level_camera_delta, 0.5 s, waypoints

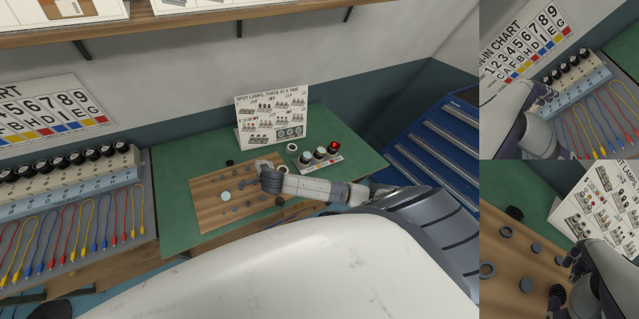R 95 659 370, 10 99 12, -16 -10 98, 30, tips 16 16 107, 16 79 108, 6 43 74, -10 40 66, -21 39 60. L -571 345 89, 0 100 0, 37 0 -93, 96, tips 15 12 123, 21 -106 124, 4 -106 125, -13 -107 122, -28 -104 102. Base. Head -22 55. Camera 746, 0 82 57, 100 0 0

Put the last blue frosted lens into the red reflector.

R369529441498430491501t500500500i500500500m500500500r499500500l500500499 L500500500 B500500500 E500500
